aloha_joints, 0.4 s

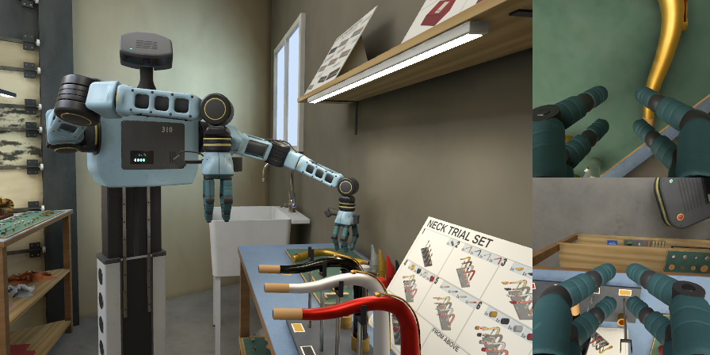R joints 105 9 -106 64 -71 84 77, 545 -22 286, 0 0 -100, -91 41 0, 9, tips 19 -13 131, 19 12 131, -19 13 131, -19 -13 131. L joints -42 78 22 70 90 -69 -104, 296 650 73, -2 -3 -100, -23 97 -3, 24, tips 18 20 131, 19 -20 131, -19 -20 131, -19 20 131. Torso joints 825. Base. Camera 1297 -444 427, -80 59 -7, 59 81 1
[-0.733, 1.365, 0.378, 1.219, 1.572, -1.204, -1.809, 0.21, 0.018, 0.020, 0.131, 0.019, -0.020, 0.131, -0.019, -0.020, 0.131, -0.019, 0.020, 0.131, 1.830, 0.149, -1.847, 1.122, -1.235, 1.473, 1.341, 0.08, 0.019, -0.013, 0.131, 0.019, 0.012, 0.131, -0.019, 0.013, 0.131, -0.019, -0.013, 0.131, 0.825, 0.000, 0.000, 0.000]

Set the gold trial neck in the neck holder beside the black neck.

[0.035, 1.313, -0.212, 0.876, 1.492, -1.298, -1.994, 0.22, 0.018, 0.020, 0.131, 0.019, -0.020, 0.131, -0.019, -0.020, 0.131, -0.019, 0.020, 0.131, 1.833, 0.150, -1.846, 1.123, -1.234, 1.475, 1.342, 0.08, 0.019, -0.013, 0.131, 0.019, 0.012, 0.131, -0.019, 0.013, 0.131, -0.019, -0.013, 0.131, 0.824, 0.000, 0.000, 0.000]
